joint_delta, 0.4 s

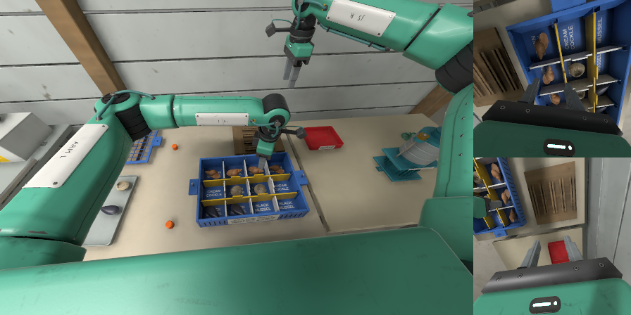R joints 111 37 -100 78 -75 95 -49, 678 -247 302, 1 0 -100, 100 1 1, 50. L joints 87 1 -91 95 -94 89 -19, 468 -136 119, 1 0 -100, -92 39 -1, 52. Torso joints 595. Base. Camera 128 -8 580, 61 -6 -79, -9 -100 0

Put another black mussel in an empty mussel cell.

L496667497677495497539500 B500500500
